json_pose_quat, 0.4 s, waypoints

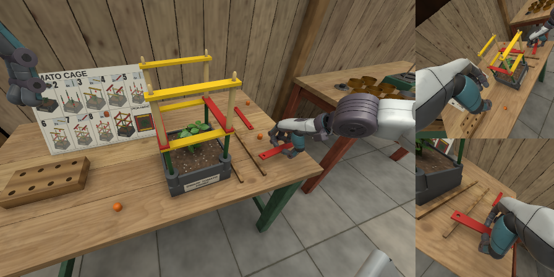R 453 -491 49, 3 8 -100, 99 -11 2, 8, tips 24 37 133, 27 75 135, 9 55 79. L 520 77 395, 0 0 -100, -71 70 0, 36, tips 21 -30 153, 34 -86 154, 9 -86 155. Base. Head -32 43. Camera 248 -44 494, 62 -39 -68, -53 -85 0
{"right": {"position": [0.453, -0.491, 0.049], "rotation": [0.020, -0.744, -0.667, -0.035], "gripper": 0.008, "thumb": [0.024, 0.037, 0.133], "index": [0.027, 0.075, 0.135], "middle": [0.009, 0.055, 0.079]}, "left": {"position": [0.520, 0.077, 0.395], "rotation": [0.001, 0.386, -0.922, 0.000], "gripper": 0.036, "thumb": [0.021, -0.030, 0.153], "index": [0.034, -0.086, 0.154], "middle": [0.009, -0.086, 0.155]}, "base": [0.000, 0.000, 0.000], "head": [-0.563, 0.754]}

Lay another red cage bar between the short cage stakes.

{"right": {"position": [0.495, -0.452, 0.172], "rotation": [0.017, -0.686, -0.726, -0.036], "gripper": 0.000, "thumb": [0.025, 0.046, 0.130], "index": [0.029, 0.066, 0.131], "middle": [0.009, 0.056, 0.079]}, "left": {"position": [0.520, 0.076, 0.395]}, "head": [-0.561, 0.753]}
